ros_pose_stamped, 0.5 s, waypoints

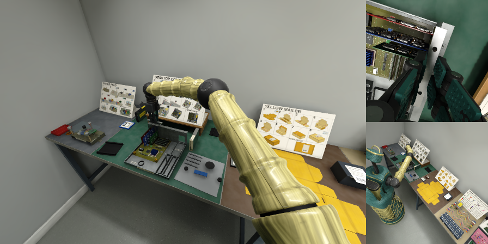R 970 48 176, -1 0 -100, 86 -51 -1, 13. Base. Head -10 35. Camera 137 -16 726, 81 -14 -57, -17 -98 0
pose: {position: {x: 0.9696, y: 0.0481, z: 0.1759}, orientation: {x: -0.870, y: -0.493, z: 0.003, w: 0.003}}
gripper: {position: 0.0128}
base: {forward: 0.0000, left: 0.0000, turn_left: 0.000}
head: {pan: -0.174, tilt: 0.612}

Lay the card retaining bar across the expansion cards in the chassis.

pose: {position: {x: 0.9824, y: 0.0412, z: 0.1575}, orientation: {x: -0.872, y: -0.489, z: -0.002, w: -0.001}}
gripper: {position: 0.0034}
head: {pan: -0.172, tilt: 0.611}
